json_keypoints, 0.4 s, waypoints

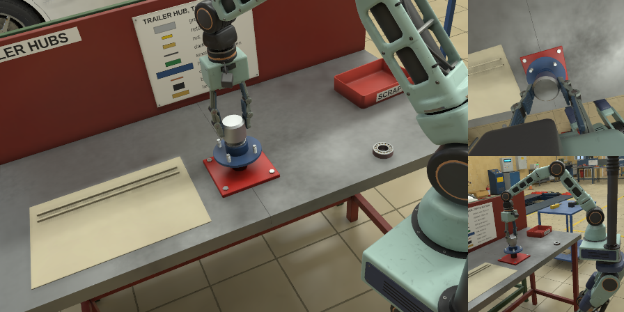R 560 102 1002, 1 0 -100, -25 -97 0, 58. Base. Camera -215 567 1619, 68 -39 -62, -59 -80 -13
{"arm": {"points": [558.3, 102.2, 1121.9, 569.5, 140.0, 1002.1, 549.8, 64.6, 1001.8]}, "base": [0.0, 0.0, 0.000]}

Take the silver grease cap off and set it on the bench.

{"arm": {"points": [549.8, 82.7, 1184.1, 559.7, 116.1, 1064.2, 542.4, 49.5, 1064.0]}, "base": [-0.3, 0.0, 0.000]}
